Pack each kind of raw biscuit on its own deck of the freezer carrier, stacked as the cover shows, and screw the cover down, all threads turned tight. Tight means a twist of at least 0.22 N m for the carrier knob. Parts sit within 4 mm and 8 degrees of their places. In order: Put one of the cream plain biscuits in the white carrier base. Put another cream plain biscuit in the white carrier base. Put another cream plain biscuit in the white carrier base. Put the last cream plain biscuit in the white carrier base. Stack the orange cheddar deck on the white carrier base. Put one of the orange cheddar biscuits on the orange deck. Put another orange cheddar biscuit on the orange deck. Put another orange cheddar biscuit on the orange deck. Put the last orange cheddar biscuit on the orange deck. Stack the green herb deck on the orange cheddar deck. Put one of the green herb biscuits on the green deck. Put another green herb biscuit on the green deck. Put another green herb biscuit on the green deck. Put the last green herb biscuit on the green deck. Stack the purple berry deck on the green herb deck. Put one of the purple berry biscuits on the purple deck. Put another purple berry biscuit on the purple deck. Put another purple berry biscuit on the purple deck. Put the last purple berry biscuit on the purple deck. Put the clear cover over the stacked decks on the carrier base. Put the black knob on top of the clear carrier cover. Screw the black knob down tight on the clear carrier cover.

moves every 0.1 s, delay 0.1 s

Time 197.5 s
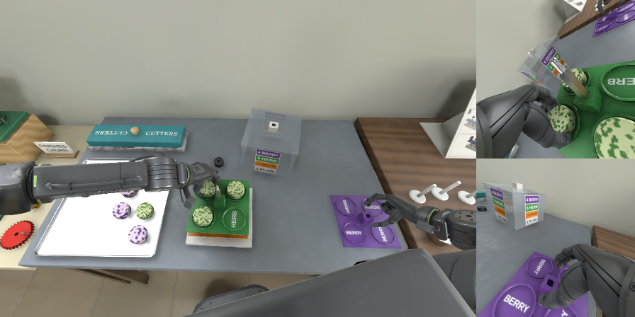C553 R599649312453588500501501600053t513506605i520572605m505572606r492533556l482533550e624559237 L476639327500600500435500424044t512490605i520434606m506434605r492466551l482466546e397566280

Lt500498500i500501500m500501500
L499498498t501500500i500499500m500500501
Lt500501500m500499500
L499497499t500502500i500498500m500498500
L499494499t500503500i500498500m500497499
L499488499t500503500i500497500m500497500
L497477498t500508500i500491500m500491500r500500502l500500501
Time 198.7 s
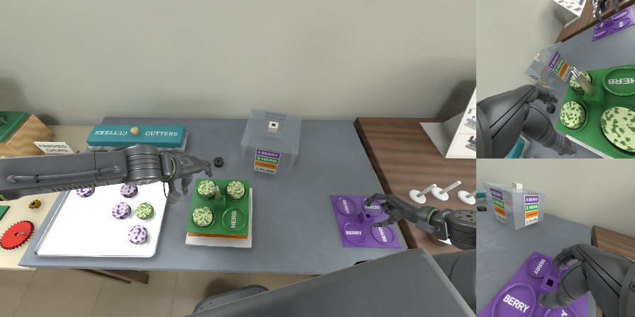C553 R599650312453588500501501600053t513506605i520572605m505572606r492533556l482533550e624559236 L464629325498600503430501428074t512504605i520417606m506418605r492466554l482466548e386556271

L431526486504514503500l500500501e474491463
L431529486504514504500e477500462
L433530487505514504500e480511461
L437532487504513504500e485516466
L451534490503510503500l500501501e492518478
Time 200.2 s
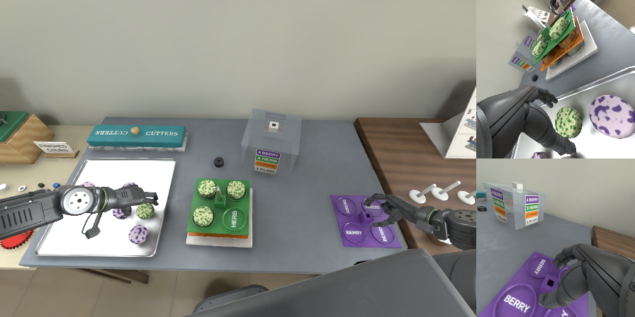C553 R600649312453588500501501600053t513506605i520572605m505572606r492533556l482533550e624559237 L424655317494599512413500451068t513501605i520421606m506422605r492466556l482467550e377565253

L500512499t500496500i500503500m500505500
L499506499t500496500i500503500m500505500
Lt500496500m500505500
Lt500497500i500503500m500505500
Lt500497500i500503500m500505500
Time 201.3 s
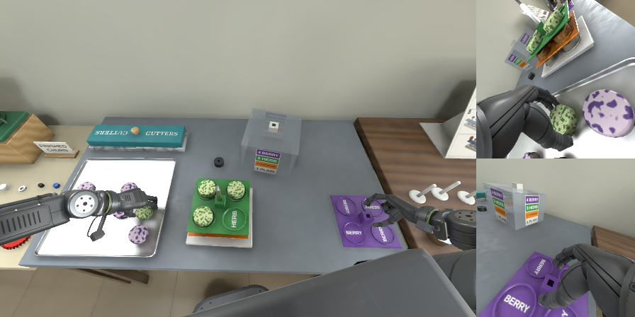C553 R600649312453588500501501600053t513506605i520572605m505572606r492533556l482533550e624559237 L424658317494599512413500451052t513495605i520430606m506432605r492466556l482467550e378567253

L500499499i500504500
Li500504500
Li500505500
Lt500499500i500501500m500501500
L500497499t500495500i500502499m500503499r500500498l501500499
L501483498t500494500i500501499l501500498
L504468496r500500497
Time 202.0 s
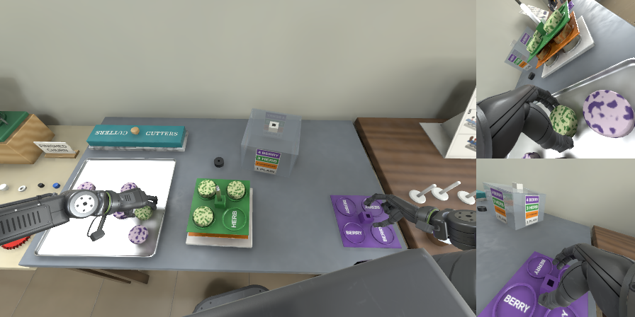C553 R600649312453588500501501600053t513506605i520572605m505572606r492533556l482533550e624559237 L424658317494599512413500451049t513495605i520434605m506433605r492466555l482467549e378566253

L517456486500505500500i499503500l500500498e492472492
L533453474500510500500m500502500r500500498e493476490
L548461463500515500500r500499498l500499499e495485491
L557471457500518500500i500503500l500499499
L561479454500520500500
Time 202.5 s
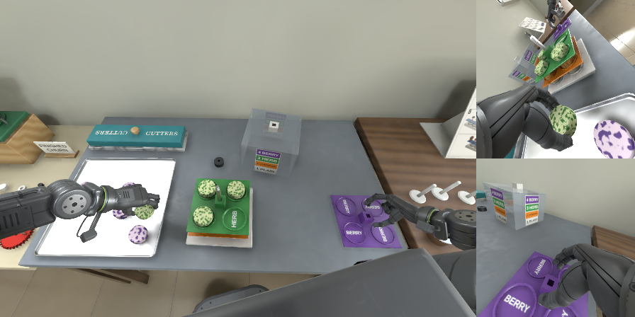C553 R600649312453588500501501600053t513506605i520572605m505572606r492533556l482533550e624559237 L436641309495599514407500462048t512494605i520434605m506434605r492466552l482467547e375557249

L564481455499520500500
L568482462499519499500
L571482473499517499500t501495500m500502500
L573481492500512499500
L573482509e543511562
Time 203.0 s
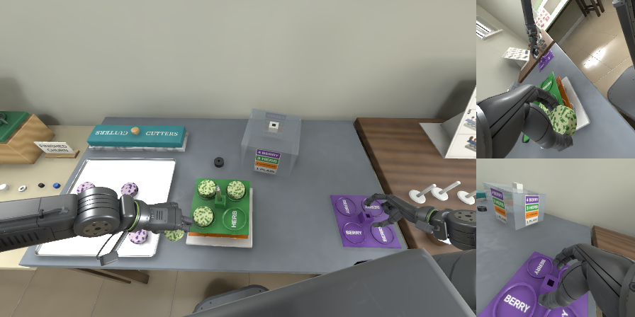C553 R600650313453588500501501600053t513506605i520572605m505572606r492533556l482533550e625560237 L465633294498599514401499489047t513494605i520435605m506435605r492466551l482466546e381561263

L572485523e552509563
L568490528
L553504523t500495500i500504500m499503500
L535516515
L516517507
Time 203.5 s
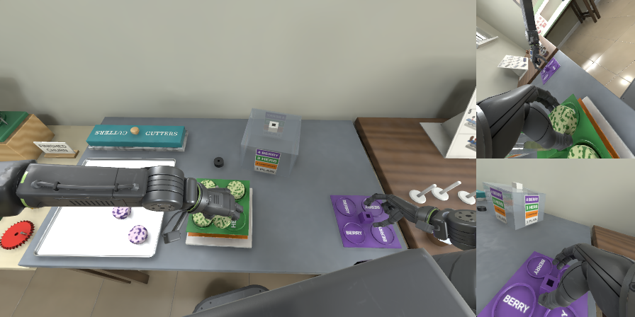C553 R599650312453588500501501600053t513506605i520572605m505572606r492533556l482533550e624559236 L493629303498599514400499493046t513493605i520435606m505435605r492466551l482466546e401566284

hold
L500503500
hold
hold
hold
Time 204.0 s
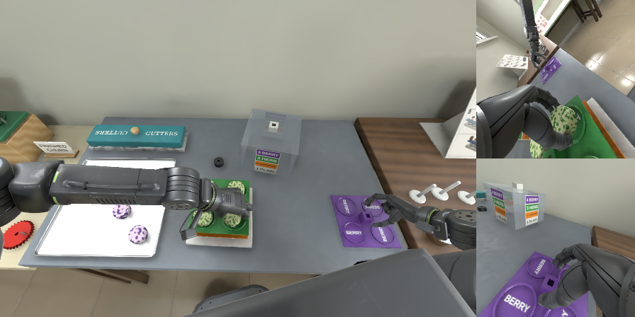C553 R599649312453588500501501600053t513506605i520572605m505572606r492533556l482533550e624559237 L496633304499599514400500492045t513493605i520436606m505436605r492466551l482466546e403568285

hold
L501506499
L502513500
L502515500
L501512499t499495499m501501499
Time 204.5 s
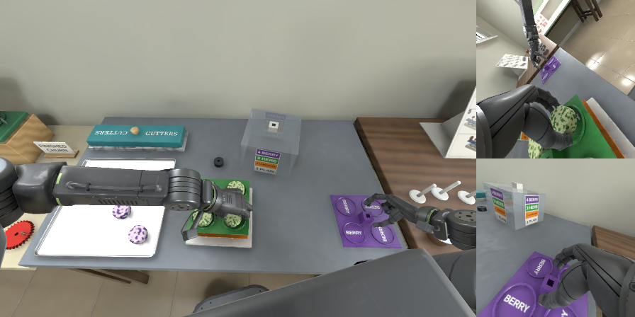C553 R599649312453588500501501600053t513506605i520572605m505572606r492533556l482533550e624559237 L497636305499599514400500492044t513493605i520436606m505436605r492466551l482466546e404570285

L500507498
hold
hold
hold
hold
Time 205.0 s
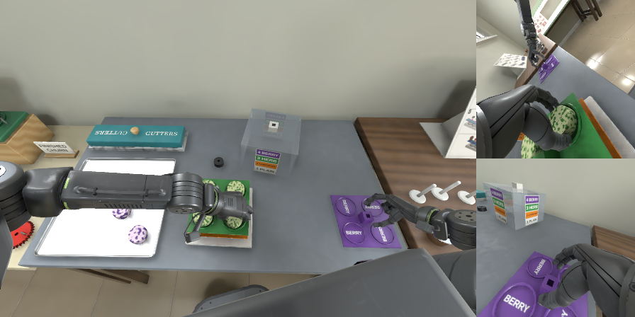C553 R599649312453588500501501600053t513506605i520572605m505572606r492533556l482533550e624559237 L497638305499599514400500492044t512492604i520436606m506436605r492466551l482466546e404572285

L500499499t500498500i500501500m500501500
L500498499t500501500i500499500m500500501
Lm500499500
L499497499t500502500i500498500m500498500
L499494499t500502500i500497500m500497499
L499488499t500503500i500497500m500497500
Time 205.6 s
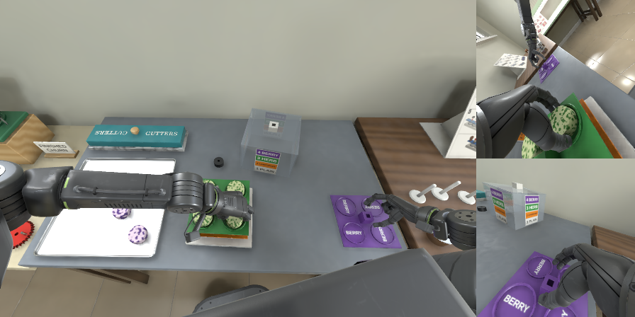C553 R599649312453588500501501600053t513506605i520572605m505572606r492533556l482533550e624559237 L497637305499599514400500492048t512494604i520434606m506434605r492466551l482466546e404571285

L498478498t500507500i500489499m500490500r500500502l500500501
L494469497500501500500t501512500i500485499m500485500
L477472490500503500500t501509500i500486499m500486500
L458482483500506500500t501504500i500492500r500500502l500500501e464472477
L443497479500509500500l500500501
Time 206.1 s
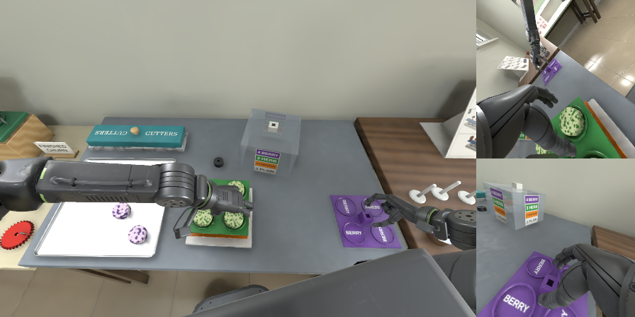C553 R599650312453588500501501600053t513506605i520572605m505572606r492533556l482533550e624559236 L490628302499599515400500496075t513505604i520418605m506418605r492466553l482466547e397563282

L435509480499511500500m499499500r500500502l500500501
L432517485499512500500l500500501
L431520492500512500500
L430521498500513500500l501501502
L430521501500513500500
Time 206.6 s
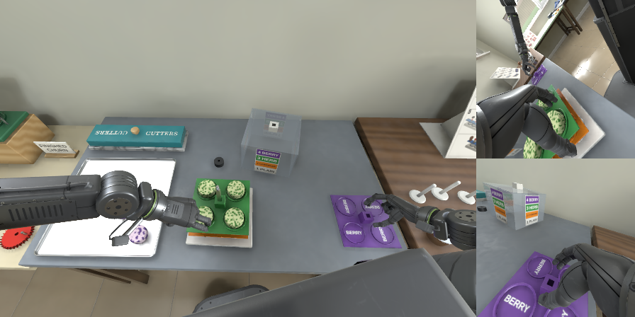C553 R600649312453588500501501600053t513506605i520572605m505572606r492533556l482533550e624559237 L462634297502599514401500513075t513504604i520417605m505417605r492466555l482466549e381557263

L429521502499513501500l500500501
L429521503500513501500l500500501
L430523503500512501500
L435525503500510500500l500501500e495507484
L450528502500507500500
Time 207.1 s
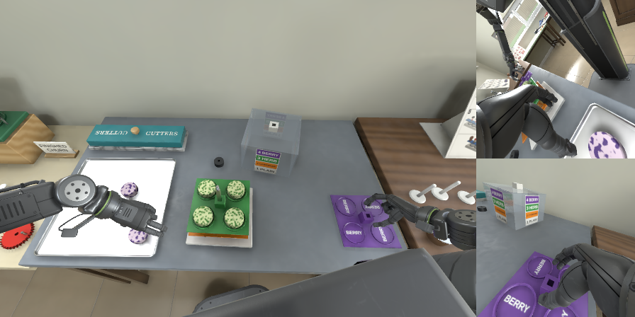C553 R600649313453588500501501600053t513506605i520572605m505572606r492533556l482533550e625559237 L432643298505599513405500531075t513504604i520417605m505417605r492466555l482467551e375562249

L467529501500505501500
L483522499
L493511499
hold
hold
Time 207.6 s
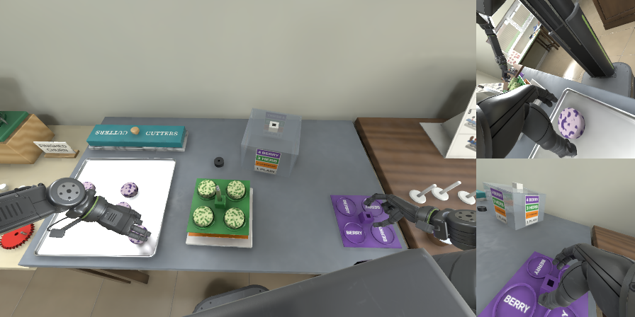C553 R600649312453588500501501600053t513506605i520572605m505572606r492533556l482533550e624559237 L424651299505599513406500535075t513504604i520417605m505417605r492466555l482468550e376565249

hold
hold
Re498506494
Re496511489
Re495514487
Ri500499501m500499500e494515485
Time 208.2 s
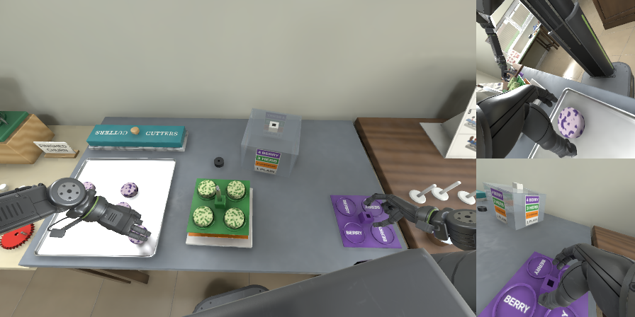C553 R600649312453588500501501600053t513506605i520572605m505572606r492533556l482533550e623562234 L424651299505599513406500535075t513504604i520417605m505417605r492466555l482468550e376565249

R500504499t500504500i500494501m500495500
R501510500501500500500i500495500e485537480
R501517500t500504500m500495500e470563471
R500522499t500504500i500495500m500494500e463570473
R499519498t500504500i500495500m500494500e471551485
